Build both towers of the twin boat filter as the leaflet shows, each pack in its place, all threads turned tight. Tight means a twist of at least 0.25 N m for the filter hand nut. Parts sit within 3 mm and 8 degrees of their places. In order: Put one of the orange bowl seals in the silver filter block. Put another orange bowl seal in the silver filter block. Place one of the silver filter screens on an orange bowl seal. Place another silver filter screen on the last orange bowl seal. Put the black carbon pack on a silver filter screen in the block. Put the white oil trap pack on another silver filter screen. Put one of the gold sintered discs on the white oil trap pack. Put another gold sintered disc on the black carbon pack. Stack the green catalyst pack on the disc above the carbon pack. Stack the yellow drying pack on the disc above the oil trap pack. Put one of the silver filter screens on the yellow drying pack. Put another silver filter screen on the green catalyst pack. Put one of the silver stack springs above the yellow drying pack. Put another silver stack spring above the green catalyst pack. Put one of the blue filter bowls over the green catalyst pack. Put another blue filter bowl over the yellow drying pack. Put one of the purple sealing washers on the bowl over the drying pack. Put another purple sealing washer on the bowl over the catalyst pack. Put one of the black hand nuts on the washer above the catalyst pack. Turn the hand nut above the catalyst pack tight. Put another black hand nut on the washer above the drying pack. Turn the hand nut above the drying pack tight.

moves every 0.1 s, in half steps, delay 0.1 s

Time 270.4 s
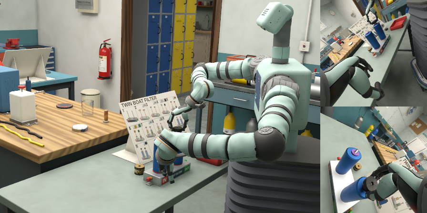C515 R525630649500600500401500513034t507516604i520563606m504563605e555580721 L512643550517598508536501407021t514484590i514437592m505464562e575587492

R506472513500502500500t500498500i500502500m500502500
R506456530500500500500t501494500i499505500m500505500
R505452558500490500500t503489500i499510500m500510500
R501458585500480500500t504492500i498507500m500507500
R486474600500472500500t504496500i499502499m500503499
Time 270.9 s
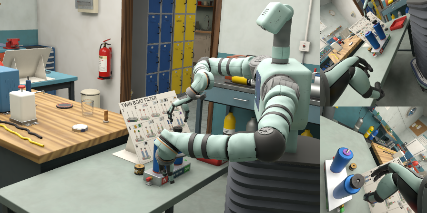C515 R525622658500600500400500509050t509509604i519572606m504571606e560574728 L512643550517598508535501407021t514484590i514437592m505464562e575587492

R473492604500468500500t503499500
R476520602500466500500t502500500i500499500m500499500
R488544594500466500500
R506564584500466502500
R523576572500466502500
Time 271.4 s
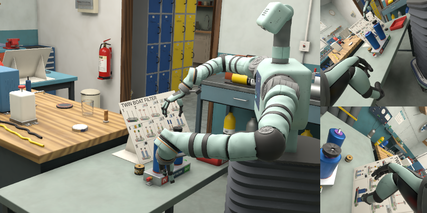C515 R520627685501600500402500478052t512507604i518572605m504572605e586572748 L512643550517598508536501407021t514484590i514437592m505464562e575588492

R536580562500466500500
R547582555500466500500
R556582545500468502500
R563580538500468500500
R566578532500466500500
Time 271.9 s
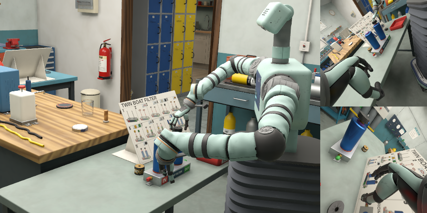C515 R532650700500600500414500449052t512507604i518571605m504572605e603574753 L512643550517598508536501407021t514484590i514437592m505464562e575588492

R562576527500468500500
R542564517500476500500
R523548507500486500500
R510526501500492500500
hold
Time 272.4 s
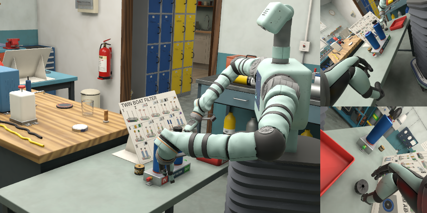C515 R543668706500600500427500432052t512507604i518571605m504572605e606576753 L512643550517598507536501407021t514484590i514437592m505464562e575588492

hold
hold
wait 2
R500498498
hold
hold
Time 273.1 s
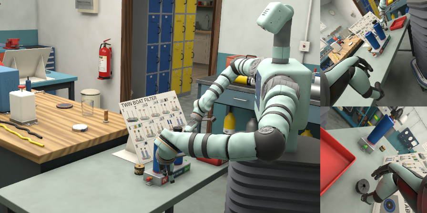C515 R543668705500600500428500431052t512507604i518571605m504572605e605577753 L512643550517598507536501407021t514484590i514437592m505464562e575588492

hold
R504516500
R506534497
R506534497
R506524497
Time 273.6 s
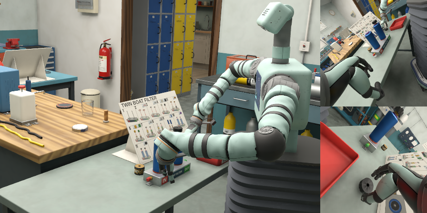C515 R543673705500600500428500431052t512507604i518571605m504572605e604580753 L512643550517598507536501407021t514484590i514437592m505464562e575588492

R504512500
hold
R502498500
hold
Rt500503500i500498500m500497500
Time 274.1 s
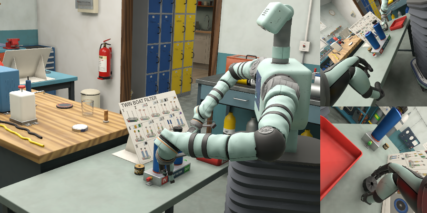C515 R544676705500600500428500431052t512507604i518571605m504572605e604583752 L512643550517598507536501407021t514484590i514437592m505464562e575588492

Rt500509500i500492500m500492500
R502500500t500513500i500488500m500488500
Rt500512500i500488500m500488500
R502500500t500507500i500492500m500489500
Rt501509498i499493498m500498498
Rt502522494i499487496m500496497
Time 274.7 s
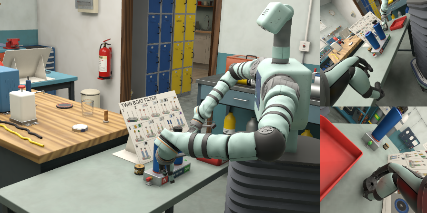C515 R544676705500600500428500431034t512514605i518561606m504560606e604583752 L512643550517598508536501407021t514484590i514437592m505464562e575588492

Rt503532489i499482494m500493496
R500496500t503530490
R498484498t503531490i499479494m500489497
R491466493t503530490m501488497
R471448479
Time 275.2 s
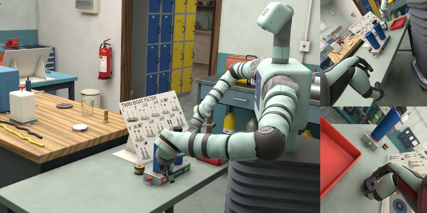C515 R543674705500600500428500431032t512517604i518561605m503561605e604582752 L512643550517598507536501407021t514484590i514437592m505464562e575588492

R449438464
R434436452
R427436445
R428438442
R432436440
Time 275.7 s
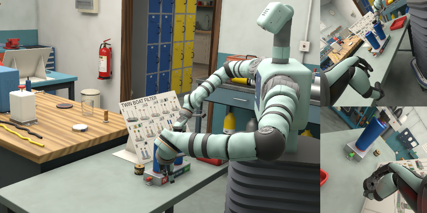C515 R527658693500600500428500431032t512516604i518561605m504561605e595580750 L512643550517598507536501407021t514484590i514437592m505464562e575588492

R442438439500496500500
R452440439500488502500
R463448446500478502500
R472456455500468500500
R477460461500464500500
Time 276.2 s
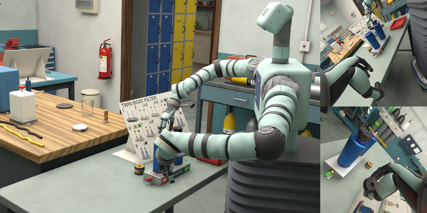C515 R513643677500600501437500423032t512516604i518561605m504561605e579578744 L512643550517598507536501407021t514484590i514437592m505464562e575587492

R477462461498462500500
R479462458498462500500
R480462456500464500500
R482464454500464502500
R484466454500464502500
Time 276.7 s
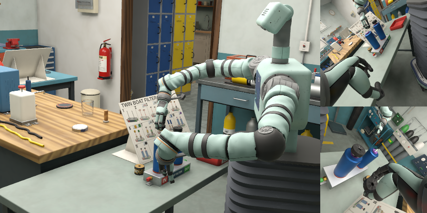C515 R506634665500600500468500405032t512516604i518561605m504561605e568577735 L512643550517598507536501407021t514484590i514437592m505464562e575587492

R486470451500464500500
R488472449500462500500
R489474447500462500500
R491478445500464500500
R493480444500464502500
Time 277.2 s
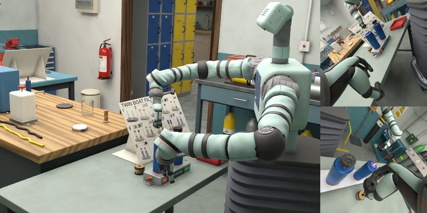C515 R502626651500600500504500400032t512516604i518561605m504561605e556578722 L512643550517598507536501407021t514484590i514437592m505464562e575587492

R495482444500464502500
R497486444500464500500
R499490442500464500500
R501492441500464502500
R501494443500464502500t504531489
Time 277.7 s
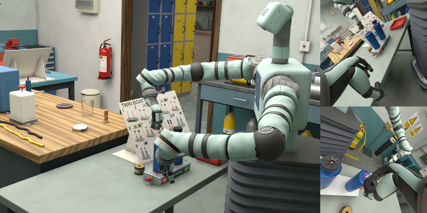C515 R501624634500600500538500407032t512516604i518561605m504561605e546577703 L512643550517598507536501407021t514484590i514437592m505464562e575587492

R501494447500468500500
R504496453500476500500
R504496469500486502500
R502496488500494502500
hold
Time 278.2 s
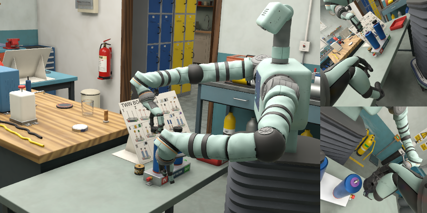C515 R501623622500600500558500419032t512517604i518561605m504561605e542577685 L512643550517598508536501407021t514484590i514437592m505464562e575587492

hold
R504498501500500500500
hold
R504496501
R513496510
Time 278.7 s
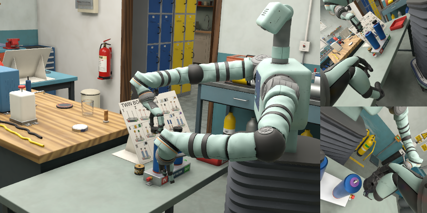C515 R501623622500600500559500419032t512517604i518561605m504561605e542576684 L512643550517598508535501407021t514484590i514437592m505464562e575587492

R524498517
R529502521
R527506519
R520508512
R511510505
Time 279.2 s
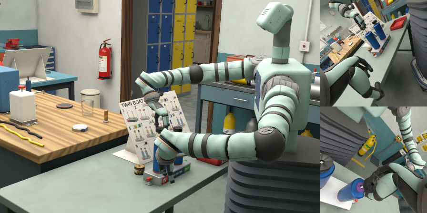C515 R506624626499600500558500419032t512517604i518561605m504561605e543578692 L512643550517598508536501407021t514484590i514437592m505464562e575587492

R504510501
R502510502
R502516504
R504520503
R504512501
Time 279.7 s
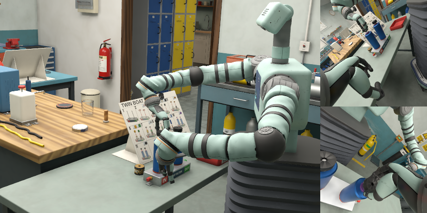C515 R507629626500600500558500419032t513517604i518561605m504561605e544581693 L512643550517598508536501407021t514484590i514437592m505464562e575587492

hold
hold
R504502500500510500500
R504502500500528500500
R504502500500560500500
R502502500500590500500
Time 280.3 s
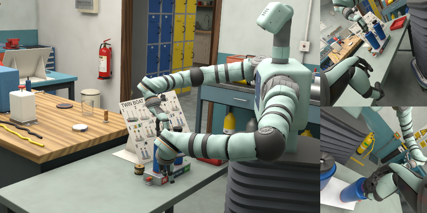C515 R507630626500600500550500414032t512516604i518560605m504560605e545582695 L512643550517598508535501407021t514484590i514437592m505464562e575587492

R502502500500604500500
R502502498498606500500e519480558
R502502498498606500500
R504502498498606500500e502474514
R504502498498606500500t506533489i499481494m500490497
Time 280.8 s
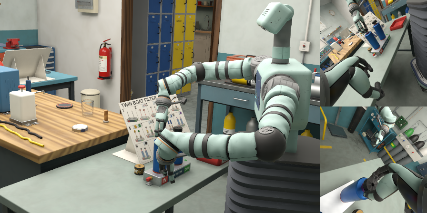C515 R507630626500600501460501408032t511516604i518560605m504560605e549577711 L512643550517598508536501407021t514484590i514437592m505464562e575588492

R502502498498606502500
R501502496500606502500
R501502496500606502500
R500502496500608502500
R500502496500600502500
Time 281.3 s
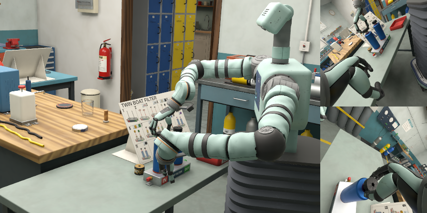C515 R506630626501600500401501484032t510516604i519559605m504561605e545574702 L512643550517598507535501407021t514484590i514437592m505464562e575588492

R502500498500562502500t509532489
R502500498
hold
hold
R502502498500498500500t508525493i498486496m500492497
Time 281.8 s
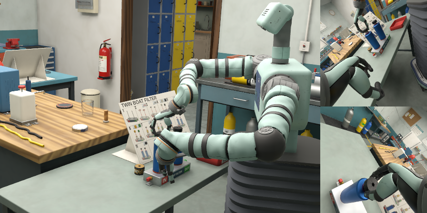C515 R506630626500600500405500531032t510516604i519559605m504561605e542572691 L512643550517598507535501407021t514484590i514437592m505464562e575588492

R501502496500494500500t502509499i499495499m500497499
R501500496500490498500t499500500i501500500m500501500
R502500498500482498500t499499500i501501500m500501500
R502500500499450494500t500498500i501501500m500502500
R502498502499416490500t500498500i500502500m500502500
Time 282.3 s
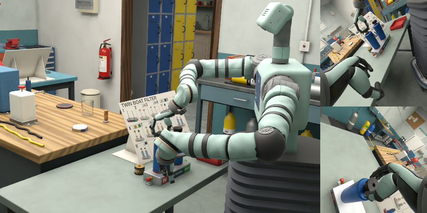C515 R506630625501600500403501522035t510514604i519561605m503563605e543573693 L512643550517598508536501407021t514484590i514437592m505464562e575588492

R503494506499400490500t500495500i500505500m501505500
R503494506501396490500t501496500i499505500
R500494504503396492500t502499500i499504500m500502500
R500494502505396493500
R502494500505396493500t502502500
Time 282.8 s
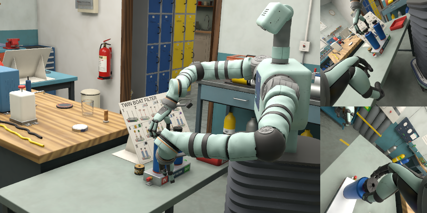C515 R506630626508599508422511438045t511510604i518566605m504568605e547577706 L512643550517598507536501407021t514484590i514437592m505464562e575587492

R502496498507396493500
R504496500508396497500
R506496501508396499500
R506496501510396501500
R506496501510398503500
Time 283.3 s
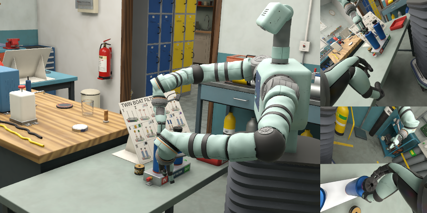C515 R506630626498598520508520402044t513511604i518567605m503567605e545580699 L512643550517598508536501407021t514484590i514437592m505464562e575587492

R506498501508398503500
R506496503506396503500
R505496505502396504500
R503496506502398502500
R503496506502398502500
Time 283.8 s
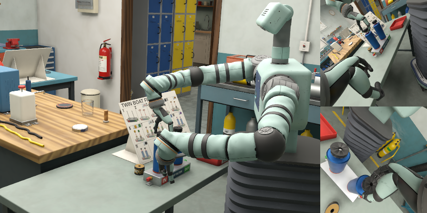C515 R506630626478597512585525453043t513511604i518567605m503567605e542580684 L512643550517598508536501407021t514484590i514437592m505464562e575587492

R503496508502396502500
R503496508502396502500
R501496506502398502500e499492476
R499496506502398502500e496478484
R499498504502404502500e497476494
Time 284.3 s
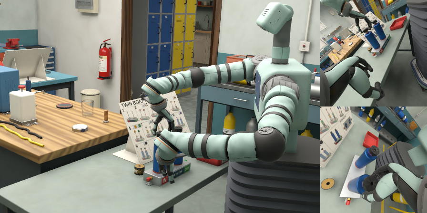C515 R506630626477597488586526544043t513511604i518567605m503567605e542578675 L512643550517598508536501407021t514484590i514437592m505464562e575587492

R500496504500440500500
R502496504500480500500
hold
hold
hold
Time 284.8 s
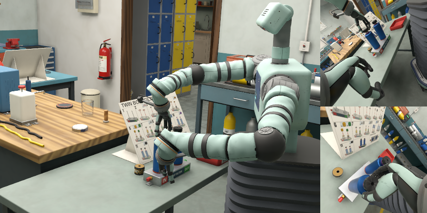C515 R506630626485597479557526578043t513511604i518567605m503567605e542575675 L512643550517598508536501407021t514484590i514437592m505464562e575587492

hold
R504496503
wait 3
R504498501500502500500t500506500i500494500m500494500
R504498501500506500500t500511500i500489500m500489500
R504498501500510500500t500504500i500497500m500499500
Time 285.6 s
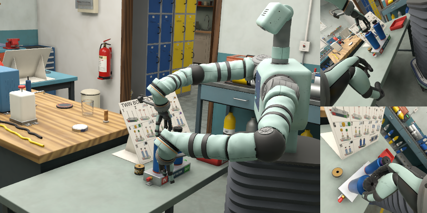C515 R506630626485597479558526578041t513512604i518566605m503566605e542575675 L512643550517598508536501407021t514484590i514437592m505464562e575587492

R504496501500518500500t501514497i499492498m500498499
R504496500500552500500t503526492i499485495m500494497
R506496497500588500500t504530490i499482495m500491497
R506496499498602500500t504531490i499479494m500489497
R506494499498606500500
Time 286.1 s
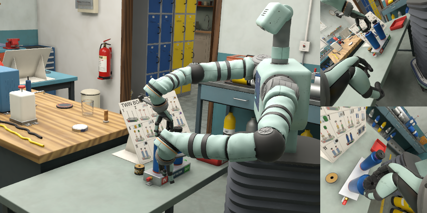C515 R506630626478597488583526549032t513518604i518562605m503562605e541574675 L512643550517598508536501407021t514484590i514437592m505464562e575587492

R506494499500606500500m501490497
R506494497500606500500t503530489
R504494498500606500500e501490540
R504494498498606500500
R504494498498606500500
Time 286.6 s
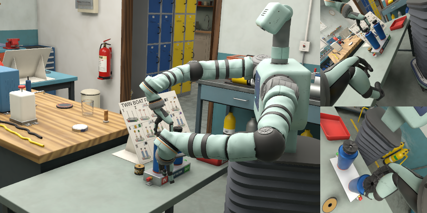C515 R506630626477596513586527456031t512517604i518561605m504561605e541572683 L512643550517598508536501407021t514484590i514437592m505464562e575587492

R504494498498606500500
R502494498498606500500e507472541
R502494498496604500500
R500492498498604502500t506530489
R500492498498606500500
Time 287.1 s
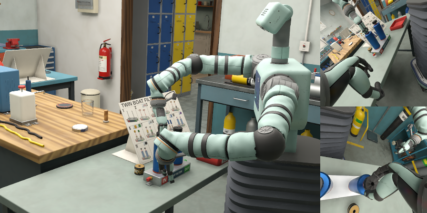C515 R506630626498596527509527404031t511517604i518561605m504561605e543566695 L512643550517598508535501407021t514484590i514437592m505464562e575587492

R500494498498606500500e503434494
R500494498498606502500
R500492500498606502500
R500492500498606502500
R500492500500606502500
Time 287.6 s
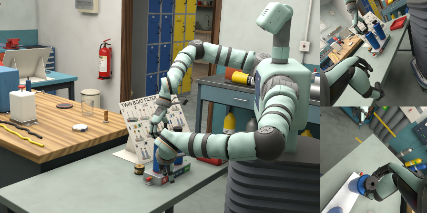C515 R506631627521596516423527441031t511517604i518561605m504560605e544548693 L512643550517598507535501407021t514484590i514437592m505464562e575587492

R500492502500606502500
R500492502500604502500t507531489e509458426
R500492504502598502500e509470424
R500492502502562504500
hold
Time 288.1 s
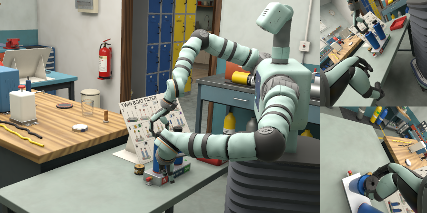C515 R506631626526596491409527531030t511517604i518561605m504560605e546537676 L512643550517598508536501407021t514484590i514437592m505464562e575588492

hold
hold
R500492500502496500500t506524493i499485496m500494498
R500492500502494500500t502508498i500495499m500498499
R500492500502490502500t499500500i500501500m500501500
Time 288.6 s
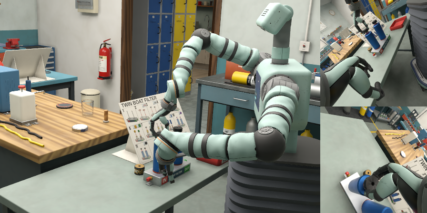C515 R506631626524596489412527539031t512517604i518561605m503560605e546536674 L512643550517598508536501407021t514484590i514437592m505464562e575588492

R500492500500480502500t499499500i500501500m500501500
R500494498500446500500t500499500i500501500m500501500
R502496498500412500500t500499500i500501500m500502500
R504496500500396500500t500495500i500504500m500505500
R504496501500394500500t501495500i500505500m501505500
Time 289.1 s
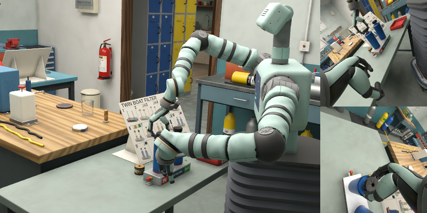C515 R506630626527596500404527502037t511514604i518564605m503564605e545540682 L512643550517598508536501407021t514484590i514437592m505464562e575588492

R504498501498394500500t501497500i500503500m500503500
R504498500498394500500t501500500i500501500m501500500
R504498500500394500500i500499500m500499500
R506498499500394500500
R506498499498392500500t500501500
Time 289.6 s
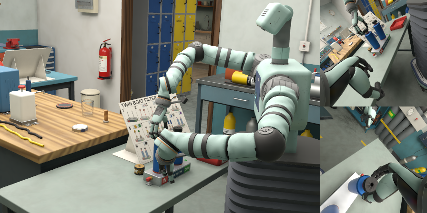C515 R506630626514596523447527420045t512510604i518568605m504568605e544555696 L512643550517598508536501407021t514484590i514437592m505464562e575588492

R506498501498392500500e494554485
R506498503500394500500
R508498503500394500500
R508500503500394500500
R504498503502394500500
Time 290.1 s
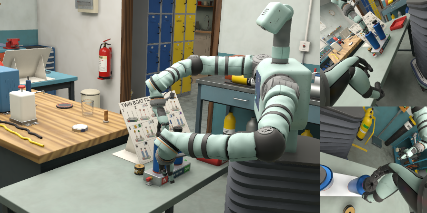C515 R506630626489597523541526412044t512511604i518567605m504567605e542569692 L512643550517598508535501407021t514484590i514437592m505464562e575587492

R504498503502394502500
R504496503502394502500
R505496505502394502500e498498450
R505496505502394502500
R503498506502394502500
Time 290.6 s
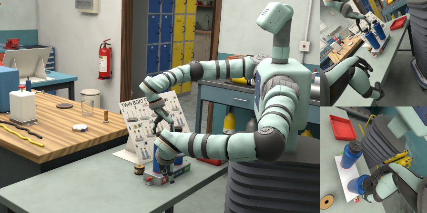C515 R507630626475597503596526488043t512511604i518567605m504567605e541572679 L512643550517598508536501407021t514484590i514437592m505464562e575587492

R501498506502394502500
R501496506502394502500
R501496506502402502500
R500498504502440502500
R500496502500480502500
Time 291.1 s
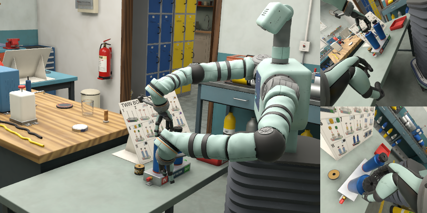C515 R507630626484597480563526574043t512511604i518567605m504567605e542575675 L512643550517598508536501407021t514484590i514437592m505464562e575587492

hold
hold
R502498502500504500500t500503500i500497500m500497500
R504498501500506500500t500508500i500492500m500492500
R504496501500510502500t500506500i500494500m500494500
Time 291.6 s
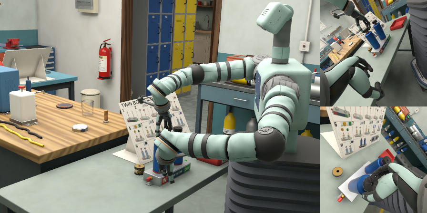C515 R506630626485597479557526578042t512512604i518566605m504567605e542575675 L512643550517598508536501407021t514484590i514437592m505464562e575587492

R502496502500520502500t501507499m500499499
R504496501500552500500t502518496i499489497m500497498
R504496500500586500500t504528491i499482495m500493497
R504496500500604500500t504528491i499482495m500492498
R506494499500608500500t504529490i499480494m500490497
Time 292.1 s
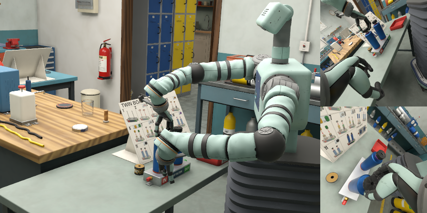C515 R506630626478597487582526551032t512517604i518562605m504562604e541573675 L512643550517598508536501407021t514484590i514437592m505464562e575587492

R506494499498606500500
R504494500498606500500m500490498
R504494498498606500500e501490540
R504494498498606500500
R502494498498606500500
